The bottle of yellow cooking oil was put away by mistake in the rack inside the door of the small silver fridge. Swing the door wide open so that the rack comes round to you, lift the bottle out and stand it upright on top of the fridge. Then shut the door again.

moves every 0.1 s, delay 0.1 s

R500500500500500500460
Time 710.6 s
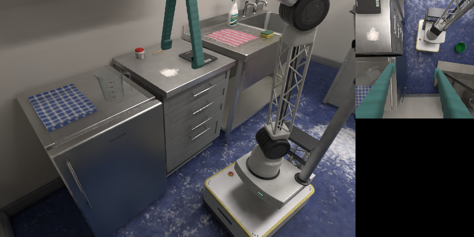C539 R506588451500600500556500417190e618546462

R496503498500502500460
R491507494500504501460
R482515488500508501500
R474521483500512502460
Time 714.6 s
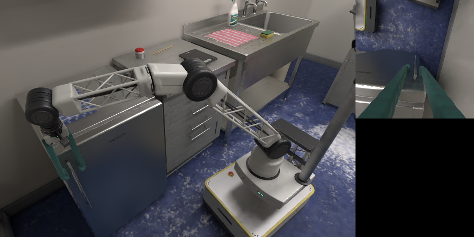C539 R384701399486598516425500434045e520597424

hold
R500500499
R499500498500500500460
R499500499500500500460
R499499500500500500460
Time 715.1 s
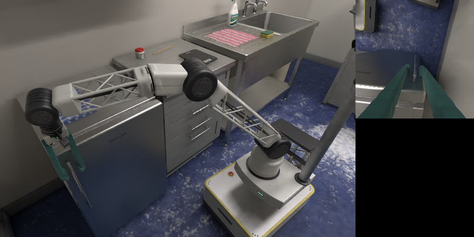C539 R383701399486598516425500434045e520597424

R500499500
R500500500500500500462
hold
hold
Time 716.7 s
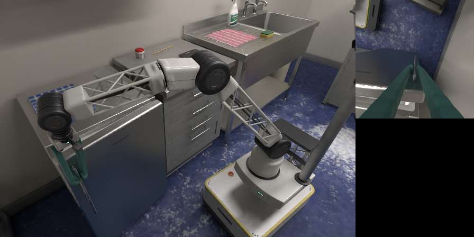C539 R395701389483598514434499425012e530589422

R546500472500491498500
R549500473500490498500
R551500475500489498500
R553500477500489498500
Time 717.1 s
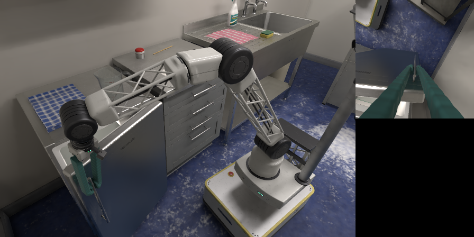C539 R414701377481598511447499415012e547577421

R554500480500490498500
R556500482500490498500
R557500484500489498500
R557500487500489498500
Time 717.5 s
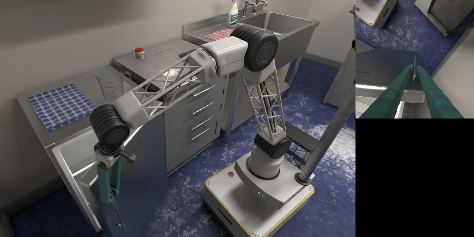C539 R436701369479597508462499408012e564567422

R558499490501489498500
R558499492501489498500
R559500494501489498500
R559500497501489497500
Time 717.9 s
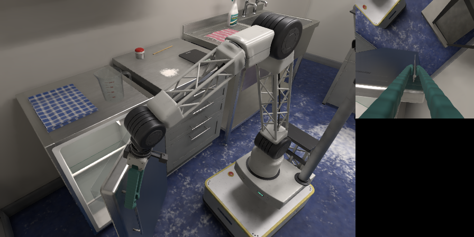C539 R460701364477597504479499402012e582558427

R559500500501489497500
R559500502501490498500
R559499505501490498500
R559499508501489498500
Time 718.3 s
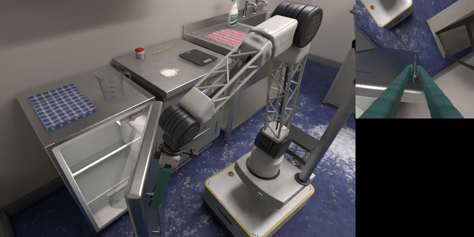C539 R484701363477597501495499400012e600552434

R557499510501489498500
R557499513501489498500
R556499515501489498500
R556499518501489498500
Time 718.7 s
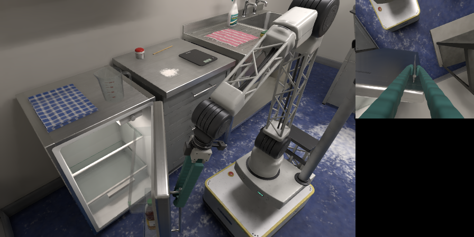C539 R507701366478597497512500401012e617547445

R555499520501489498500
R555499523501489498500
R553499525501489498500
R552499527501489499500
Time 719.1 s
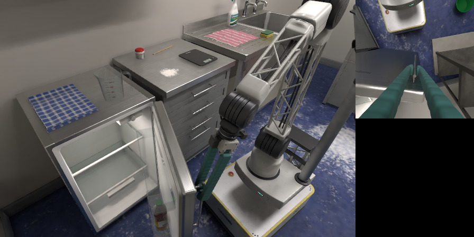C539 R530701373479598493529499404012e635545460

R551499530501489499500
R550499532501489499500
R548499534501489499500
R546499536502489499500
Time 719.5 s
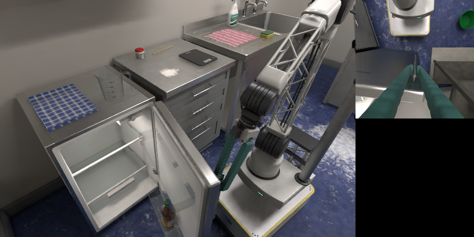C539 R551701384480597489545499411012e652545477

R545499538502489499500
R543499540502489499500
R540499540501490499500
R535499539501490499500
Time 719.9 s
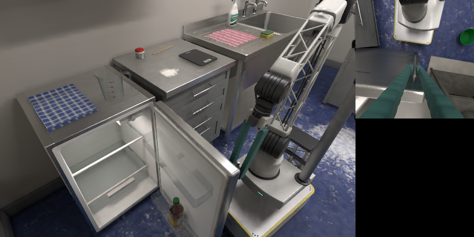C539 R570701399483598486560499420012e671550496

R529499535502492499500
R522499530502493500533
R515499522502495500500
R509499516502497500500
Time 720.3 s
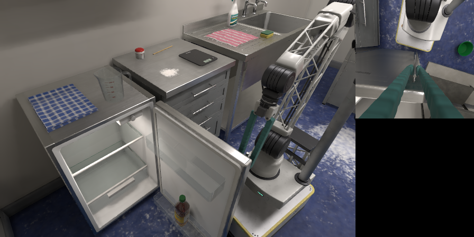C539 R583701412485598484570499428012e691558509

R503499509
hold
hold
R499500500
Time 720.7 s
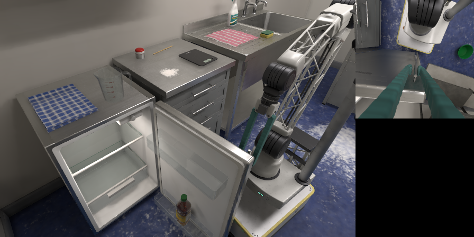C539 R584701414485598485570500429030e693559510

hold
hold
hold
R500498500
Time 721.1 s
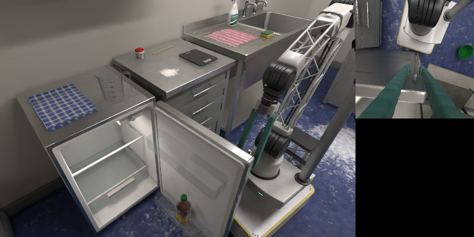C539 R584701414485598485570500429045e692559510

R500492500e501492500
R500483500e501483500
R500476500e501478500
R500474500e501479501
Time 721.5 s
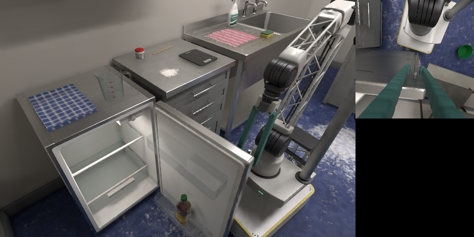C539 R584696414485598485570500429045e692556510

R500475500e501480501
R500479500e500479500
R500480500e500478499
R500479500e500478499
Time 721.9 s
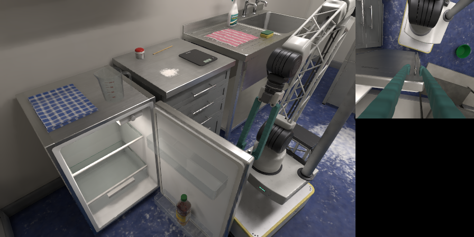C539 R584686414485598485570500429045e693547511

R500481500e500478499
R500487500e498479498
Re498487499
hold
